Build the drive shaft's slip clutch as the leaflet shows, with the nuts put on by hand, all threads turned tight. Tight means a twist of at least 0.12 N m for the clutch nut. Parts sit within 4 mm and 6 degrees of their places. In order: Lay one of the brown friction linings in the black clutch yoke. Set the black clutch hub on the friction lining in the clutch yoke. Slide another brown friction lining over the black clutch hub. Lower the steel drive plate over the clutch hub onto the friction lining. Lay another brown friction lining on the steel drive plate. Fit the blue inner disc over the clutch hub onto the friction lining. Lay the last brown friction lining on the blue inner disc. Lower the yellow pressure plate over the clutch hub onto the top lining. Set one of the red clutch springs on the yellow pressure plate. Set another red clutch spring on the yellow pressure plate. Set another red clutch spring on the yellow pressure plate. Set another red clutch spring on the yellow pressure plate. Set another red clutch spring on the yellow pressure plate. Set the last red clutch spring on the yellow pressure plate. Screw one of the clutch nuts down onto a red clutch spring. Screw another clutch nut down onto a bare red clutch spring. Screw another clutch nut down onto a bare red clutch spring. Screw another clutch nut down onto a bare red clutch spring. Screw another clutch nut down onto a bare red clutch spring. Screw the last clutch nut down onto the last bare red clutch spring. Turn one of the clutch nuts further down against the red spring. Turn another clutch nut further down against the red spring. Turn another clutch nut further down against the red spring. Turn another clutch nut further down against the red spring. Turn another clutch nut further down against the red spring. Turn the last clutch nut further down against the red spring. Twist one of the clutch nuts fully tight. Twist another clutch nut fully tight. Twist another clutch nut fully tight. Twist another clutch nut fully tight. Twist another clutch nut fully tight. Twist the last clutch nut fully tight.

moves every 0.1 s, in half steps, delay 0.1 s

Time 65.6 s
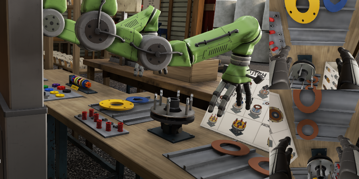C513 R586567485496600509418502442126t518426647i518574646m482574646r482426647e516520461 L520554591505600495578499562126t518574647i518426647m482426646r482575647e456514555

R565552438491504495500 L487498583508500507500
R565552438493502496500 L490498561507500504500
R565550438493502496500 L495496534
R561550441494504494500 L497498510502500501500
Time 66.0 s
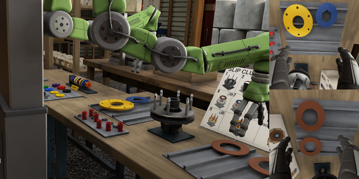C513 R601578471498600504417500444126t518426647i518574646m482574646r482426647e527520459 L517554608500600499579500562126t518574647i518426647m482426646r482575647e459511561

R546548455494504494500
R527542472
R510526490
hold
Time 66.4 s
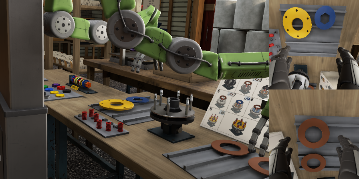C513 R610588463499600500416500446126t518426647i518574646m482574646r482426647e533520457 L517554608500600500579500562126t518574647i518426647m482426646r482575647e459511561

hold
hold
hold
hold
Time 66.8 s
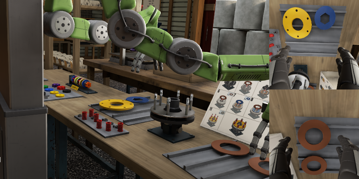C513 R610588463500600500416500446126t518426647i518574646m482574646r482426647e533520457 L517554608500600500579500562126t518574647i518426647m482426646r482575647e459511561

R499518497
R499538497
R499546497
R499544497498500499500
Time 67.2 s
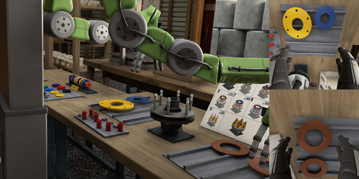C513 R610594463500600500416500446126t518426647i518574646m482574646r482426647e534521457 L517554608500600500579500562126t518574647i518426647m482426646r482575647e459511561

R498536496
R498524499
R497510501
R497500501
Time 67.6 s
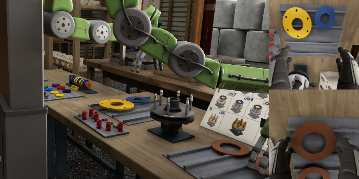C513 R611601462500600499416500446126t518426647i518574646m482574646r482426647e535522457 L517554608500600500579500562126t518574647i518426647m482426646r482575647e459511561

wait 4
R497498501
hold
hold
Rt500503500i500497500m500496500r500503500
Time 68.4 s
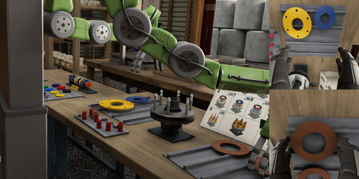C513 R610601462500600499416500446126t518429647i518571647m482570646r482429647e534522457 L517554608500600500579500562126t518574647i518426647m482426646r482575647e459511561

Rt500505500i500495500m500494500r500505500
Ri500495500
Rt500503500i500496500r500504499
Rt500503501i500494502m500493502r500505502
Rt500508503i500487504m500485504r500512504
Rt500512504i500480505m500479505r500518505
Ri500482504m500481504
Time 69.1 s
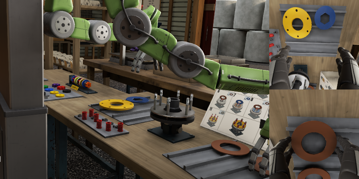C513 R611601462500600499416500446122t518430647i518568647m482567647r482431647e534522457 L517554608500600500579500562126t518574647i518426647m482426646r482575647e459511561

Ri500484504m500482504r500518504
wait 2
R494474503
R488448509
R471434527500498500500
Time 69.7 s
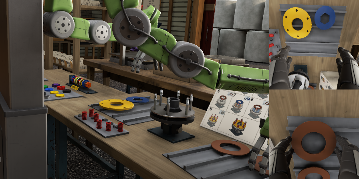C513 R610597463500600500416500446121t519431648i518568648m482567647r482431648e532522457 L518554608500600500579500562126t518574647i518426647m482426646r482575647e459511561

R451432546
R440436558
R437438563500498500500
R437442563
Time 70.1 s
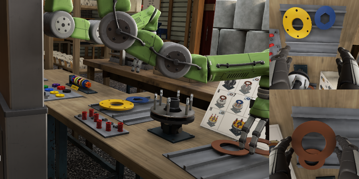C513 R600584473501600499417501445121t519431648i518568648m482567647r482431648e521524461 L517554608500600500579500562126t518574647i518426647m482426646r482575647e459511561

R438444564501498503500
R438444564501496503500
R438442561
R437442563501498503500
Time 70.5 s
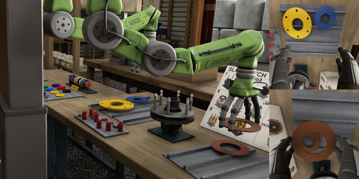C513 R586571486501600500418501443121t519431648i518568648m482567647r482431648e512522464 L517554608500600500579500562126t518574647i518426647m482426646r482575647e459511561

R436444565501498503500
R433452565
R431464569501498503500
R429476572501496503500
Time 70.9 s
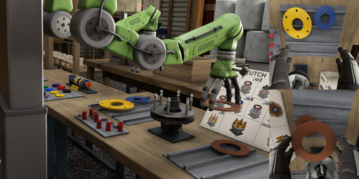C513 R573561500501600500419501442121t519431648i518568648m482567647r482431648e505519466 L517554608500600500579500562126t518574647i518426647m482426646r482575647e459511561

R426486573m500483503r500519504
R426494573500498500500
R424498572502496501500
R424500572
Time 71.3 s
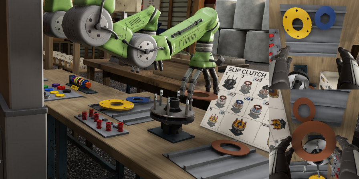C513 R557558516501600500420501440121t519431648i518568648m482567647r482431648e499519469 L517554608500600500579500562126t518574647i518426647m482426646r482575647e459511561

R428500570501498503500
R441498559
R455498543502498501500
R475500523
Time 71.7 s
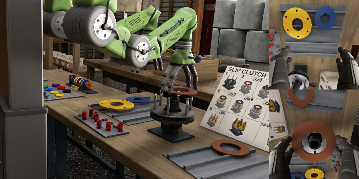C513 R543558530500600500421500439121t519431648i518568648m482567647r482431648e496520473 L517554608500600500579500562126t518574647i518426647m482426646r482575647e459511561

hold
R499498497
hold
hold
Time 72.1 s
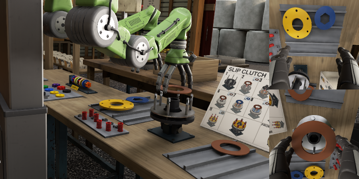C513 R541558532500600500421500438121t519431648i518568648m482567647r482431648e496520473 L517554608500600500579500562126t518574647i518426647m482426646r482575647e459511561

hold
hold
hold
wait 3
R499506497497500498500
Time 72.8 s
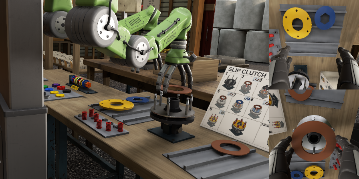C513 R541558531500600500421500438121t519431648i518568648m482567647r482431648e496520473 L517554608500600500579500562126t518574647i518426647m482426646r482575647e459511561

R498516499495500497500
R496524500498500496500i501485503m501483503r501520504
R497530498
R499540497
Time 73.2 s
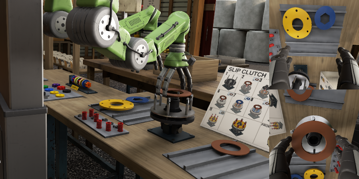C513 R541564531502600498421500438121t519431648i518568648m482567647r482431648e495523473 L517554608500600500579500562126t518574647i518426647m482426646r482575647e459511561

R499550497
R499552497
R498546499
R498534499
